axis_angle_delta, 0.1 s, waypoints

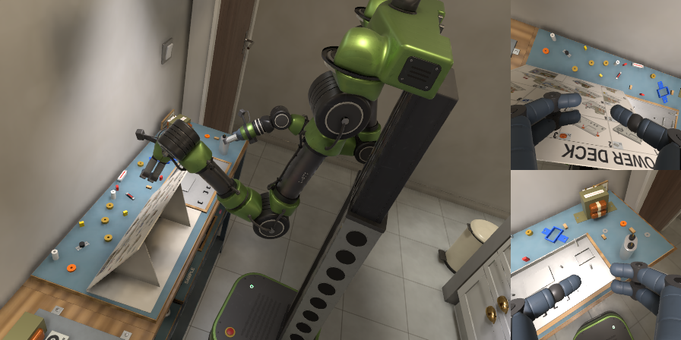R 430 -152 191, 63 -24 -74, -35 -94 1, 34, tips 0 -26 130, 12 25 131, -12 25 131. L 503 290 311, 42 0 -91, 31 -94 14, 34, tips 0 26 129, 12 -25 130, -12 -25 130. Base. Camera 62 987 1021, 16 -77 -62, -91 -36 21

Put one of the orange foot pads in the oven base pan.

right rotation: -0.98 0.15 -0.09 0.3; gripper: 3.3; thumb: 0.0 0.0 0.0; index: 0.0 0.0 0.0; middle: 0.0 0.0 0.0
left position: 0.1 0.0 0.1; rotation: 0.92 -0.08 -0.39 0.3; gripper: 3.4; thumb: 0.0 0.0 0.0; index: 0.0 0.0 0.0; middle: 0.0 0.0 0.0
base: 5.7 -6.1 6.4
